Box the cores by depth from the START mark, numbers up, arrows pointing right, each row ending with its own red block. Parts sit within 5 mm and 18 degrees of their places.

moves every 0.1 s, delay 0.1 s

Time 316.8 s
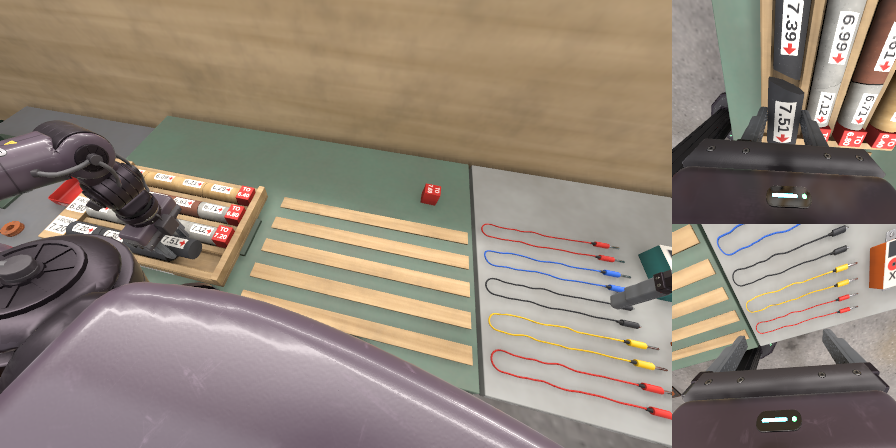C557 R621603274500600500590500456110e613508203 L404641324500600500523500597047e377542263 E526557

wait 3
L502498498
L503498498
L503498498
hold
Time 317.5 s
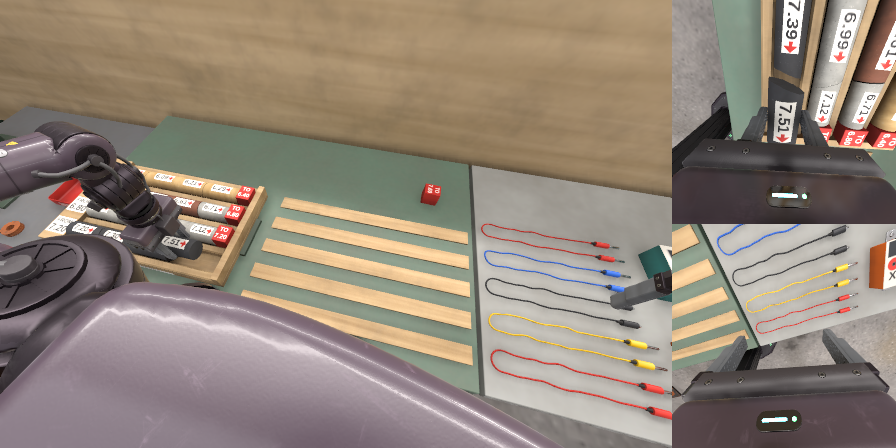C557 R621603274500600500590500456110e613508203 L405641324500600500523500597047e377542263 E526557

hold
L499503500
L497510501
L498515500
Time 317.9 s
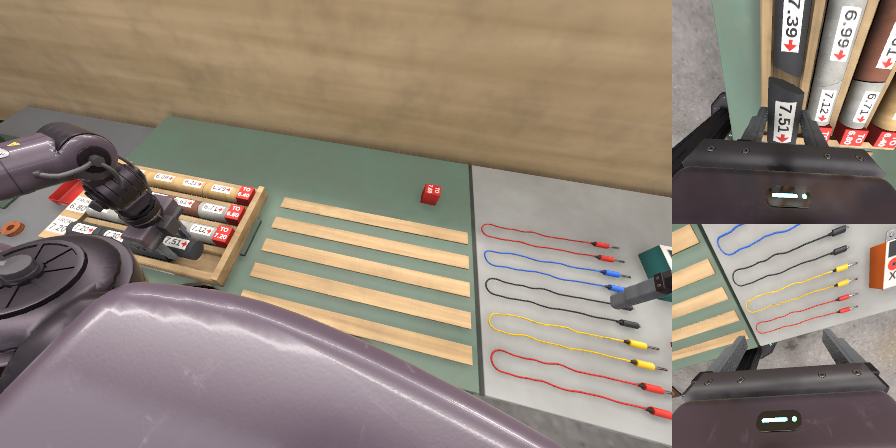C557 R621603274500600500590500456110e613508203 L405642324500600500523500597047e377542263 E526557

L499518499
L500518499
L500515499
L499511499
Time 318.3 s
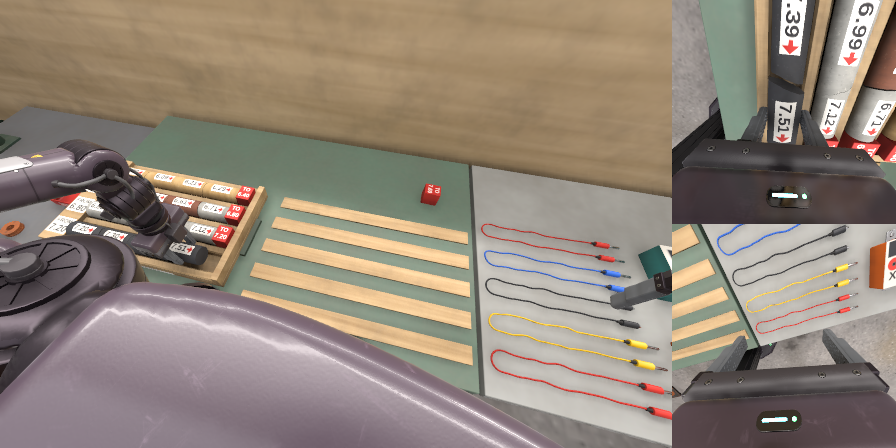C557 R621603274500600500590500456110e613508203 L404650325500600500523500597047e377543267 E526557

L499508499
L498505499
L499502499
L500500499
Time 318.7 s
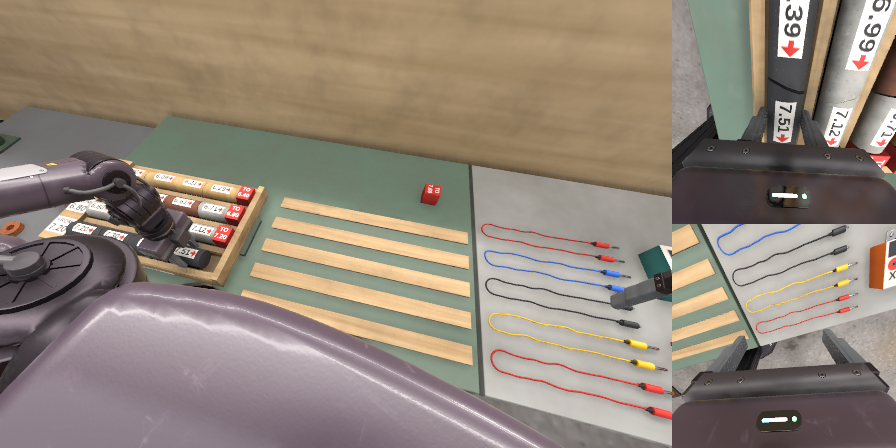C557 R621603274500600500590500456110e613508203 L404655325500600500523500597047e377543270 E526557

L500499499
hold
hold
hold
L500499499500500500516
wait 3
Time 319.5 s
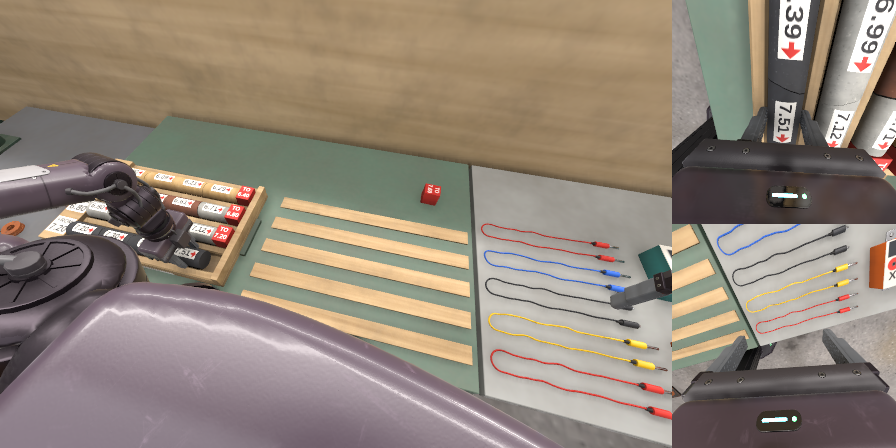C557 R621603274500600500590500456110e613508203 L403656325500600500523500597047e377544270 E526557

hold
hold
hold
hold
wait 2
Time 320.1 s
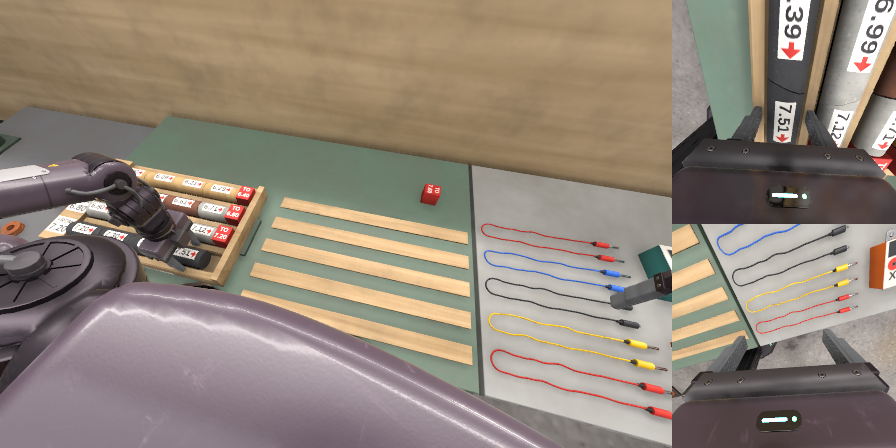C557 R621603274500600500590500456110e613508203 L403656325500600500523500597063e377544270 E526557

L500498499
L500493499
L501485499
L502473499e499499488
L503465501500501500500e499500488
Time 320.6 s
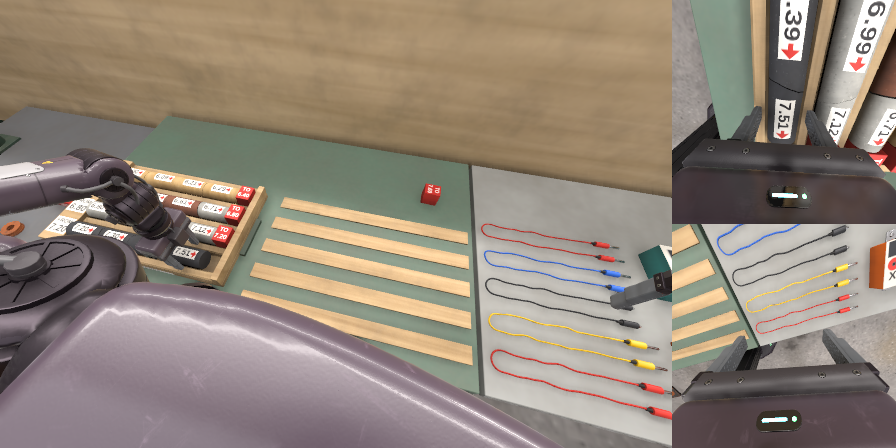C557 R621603274500600500590500456110e613508203 L403653325500600500523500597063e377543269 E526557

L510473506500503500500e500502501
L518487512500506500500e501505516
L528496520500511500500
L535498526500514500500
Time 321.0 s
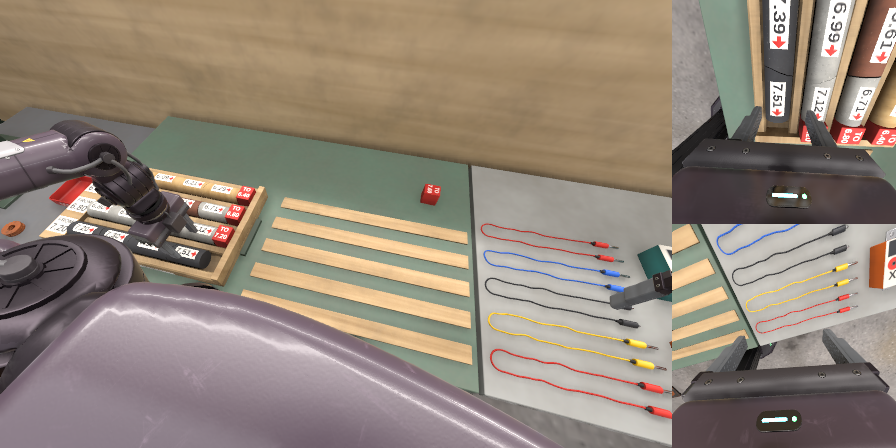C557 R621603274500600500590500456110e613508203 L408642329500600500528500596063e377544269 E526557

L540499528500516501500
L543500530500516500500
L543500530500516500500
L543499530500517500500
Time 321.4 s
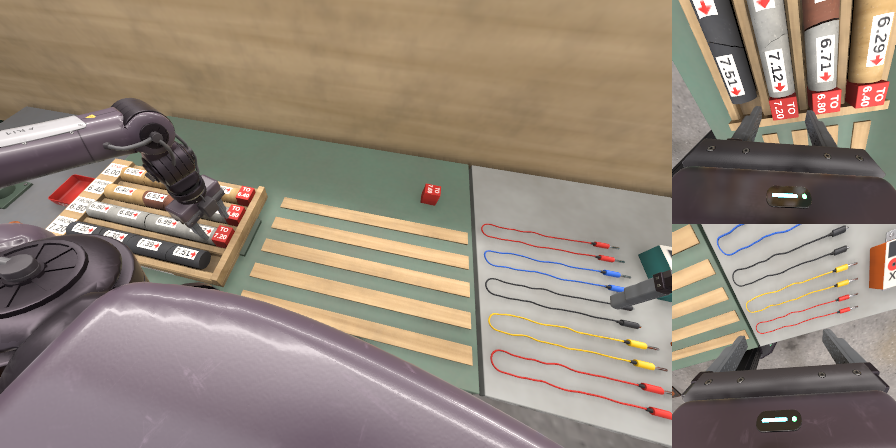C558 R621603274500600500590500456110e613508203 L425642341500600500549500587063e381549287 E526557

L543499530501517500500
L543499530501516500500
L542499530500516500500e533508541
L543499530500516500500e537505539
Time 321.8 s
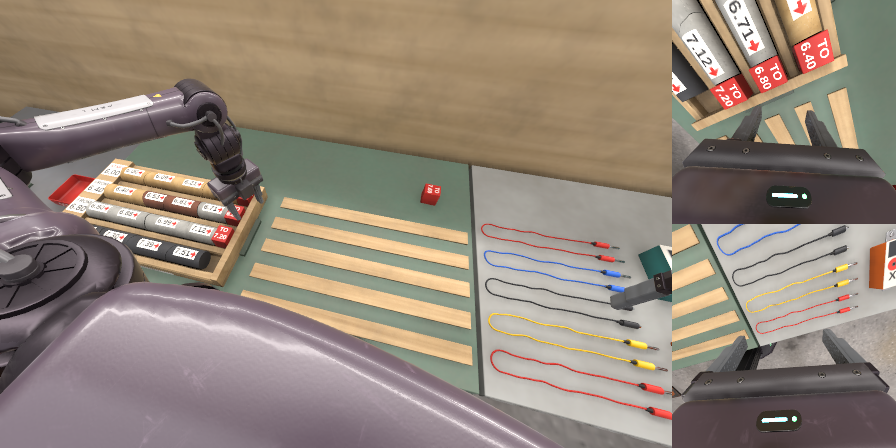C558 R621603273500600500590500456110e613508202 L444642355500600500570500572063e392555307 E526557

L543499531501516500500e540497537
L543500529500517500500e545490536
L542498530501517500500e547486532
L542499530501516500500e550484528
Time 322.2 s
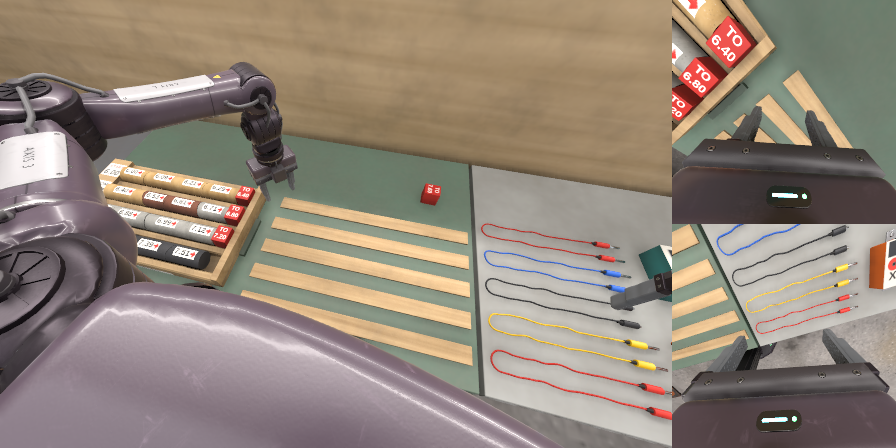C558 R621603273500600500590500456110e613508202 L463642369500600499586501551063e409554323 E526557

L542500530500516499500e555481524
L542499531500516500500e559487520
L541501530501516500500e562496514
L539505528501515500500e562505509
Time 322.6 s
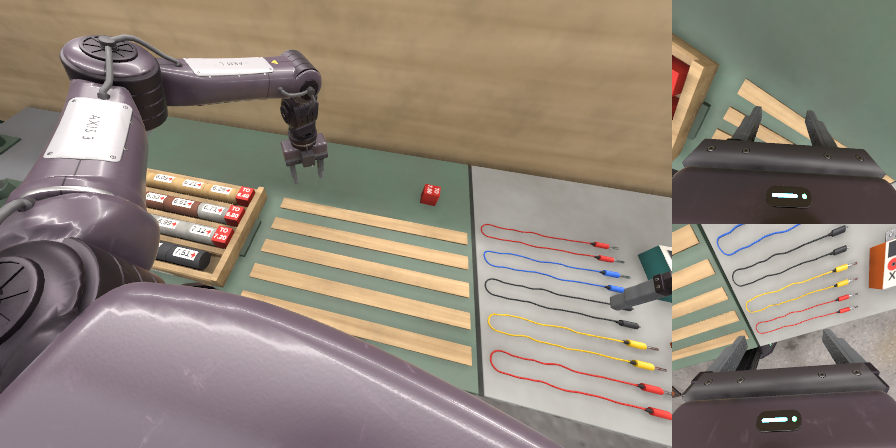C558 R621603273500600500590500456110e613508202 L481642383500600499596500528063e432548333 E526557

L532505523501513500500e555511505
L524505516500510500500e548512501
L513504509500505499500e531511498
L506501505501502499500e518506499
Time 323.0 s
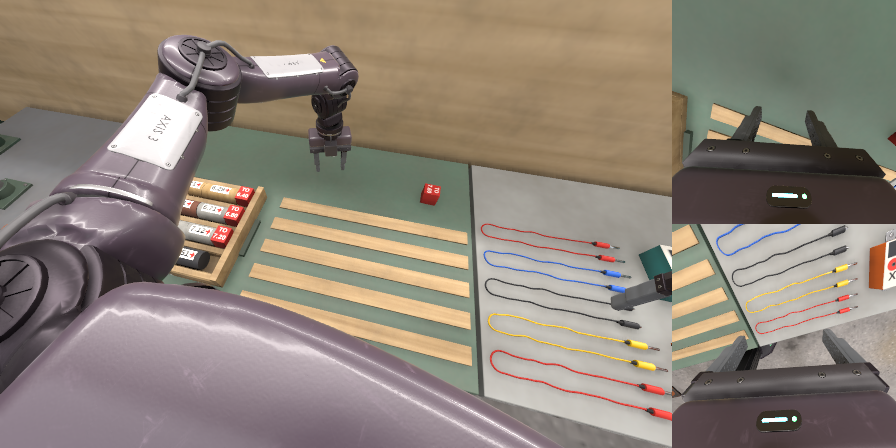C558 R621603273500600500590500456110e612508201 L496644393499600499600501509063e455549335 E526557

Le509503498
hold
hold
hold
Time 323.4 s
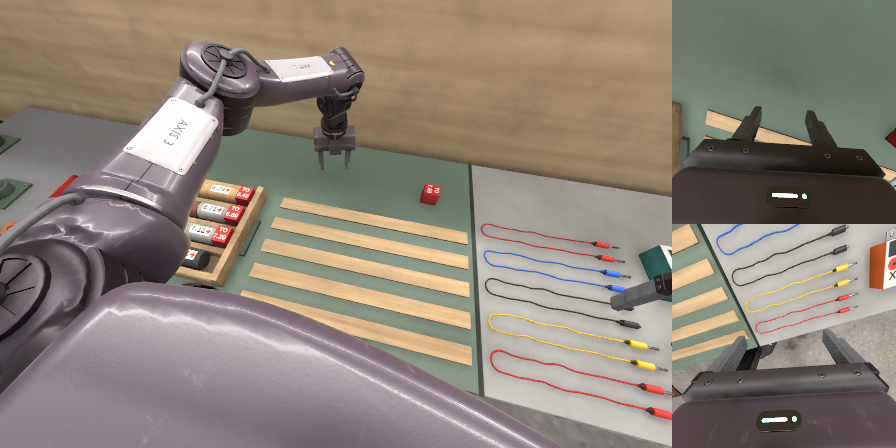C558 R621603273500600500590500456110e613508202 L498645395500600500600500507063e459551335 E526557

hold
hold
L497499498
L496499498
hold
